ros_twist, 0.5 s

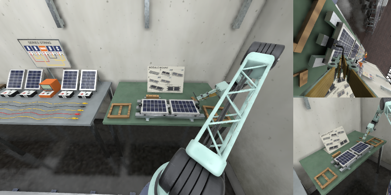R 320 -714 948, 52 72 -47, 11 48 87, 5. Base. Camera 45 156 1605, 59 -49 -64, -64 -77 0

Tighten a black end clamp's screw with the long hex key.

twist: {linear: {x: 0.000, y: 0.001, z: -0.007}, angular: {x: 0.04, y: 0.05, z: 0.00}}
gripper: {position: 0.000}
cmd_vel: {linear: {x: 0.000, y: 0.000}, angular: {z: 0.000}}
